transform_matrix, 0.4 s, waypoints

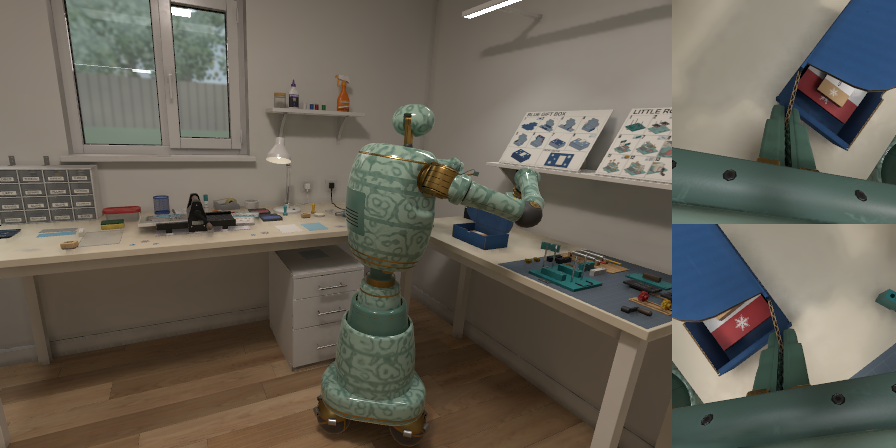R 584 -101 157, 24 42 -87, 91 -41 6, 2. L 579 162 158, 26 -42 -87, -90 -44 -5, 2. Base. Camera -712 -1257 501, 36 90 -26, 93 -36 4
right matrix: 0.331 0.911 0.245 0.584 0.810 -0.408 0.421 -0.101 0.483 0.059 -0.873 0.157; gripper: 0.002
left matrix: 0.362 -0.896 0.257 0.579 -0.792 -0.441 -0.422 0.162 0.492 -0.051 -0.869 0.158; gripper: 0.002
base: 0.000 0.000 0.000

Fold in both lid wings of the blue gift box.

right matrix: 0.635 0.650 0.417 0.570 0.581 -0.758 0.298 -0.090 0.510 0.054 -0.859 0.156; gripper: 0.004
left matrix: 0.657 -0.629 0.415 0.566 -0.557 -0.776 -0.294 0.150 0.507 -0.038 -0.861 0.157; gripper: 0.004
